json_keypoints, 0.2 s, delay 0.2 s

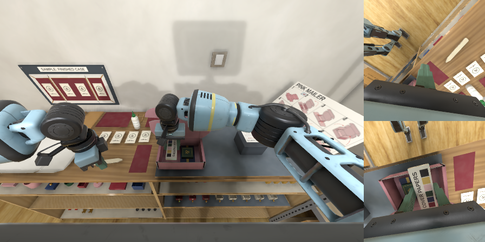R 432 44 147, -1 0 -100, 0 100 0, 44. L 326 279 184, 1 0 -100, 87 50 1, 0. Base. Head 0 41. Camera 106 1 583, 75 0 -66, 0 -100 0
{"right": {"points": [432.9, 43.8, 267.5, 431.5, 11.4, 147.6, 431.7, 75.8, 147.4]}, "left": {"points": [325.2, 278.7, 303.5, 334.6, 284.1, 183.6, 317.3, 274.1, 183.5]}, "base": [0.0, 0.0, 0.000], "head": [-0.002, 0.720]}

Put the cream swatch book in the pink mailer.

{"right": {"points": [464.0, 55.7, 189.7, 463.5, 26.4, 69.5, 463.8, 86.9, 69.9]}, "left": {"points": [325.3, 278.2, 303.6, 334.8, 283.6, 183.6, 317.4, 273.6, 183.5]}, "base": [-0.1, 0.0, 0.000]}
